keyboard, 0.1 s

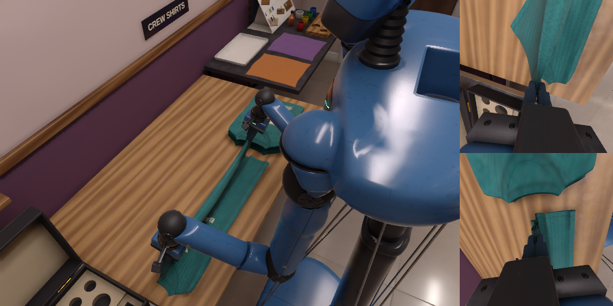R 53 995 1100, -23 97 12, 86 26 -44, 5. L -230 995 552, -23 97 12, 86 26 -44, 7. Base. Camera 1144, -2 70 71, 100 3 0

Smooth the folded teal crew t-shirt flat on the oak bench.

R> d1 r9 z2 L> r9 x1
